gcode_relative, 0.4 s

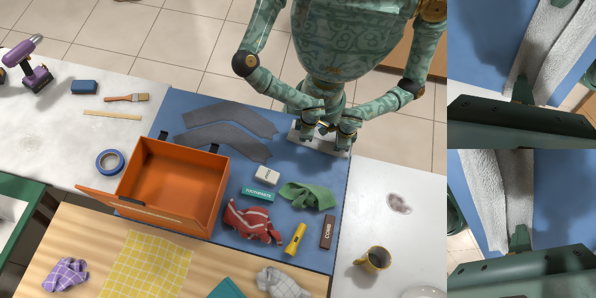R 348 -49 22, 0 0 -100, 100 7 0, 0. L 359 85 21, 1 0 -100, -100 -7 -1, 0. Base. Camera 1170 -130 1368, -46 -14 -88, -26 97 -2

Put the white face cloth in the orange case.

T1 G91 G1 X-22.1 Y1.6 Z0.2 A0.0 B0.0 C0.0 S0.4
T2 G91 G1 X-19.5 Y1.1 Z0.0 A0.0 B0.0 C0.0 S0.5
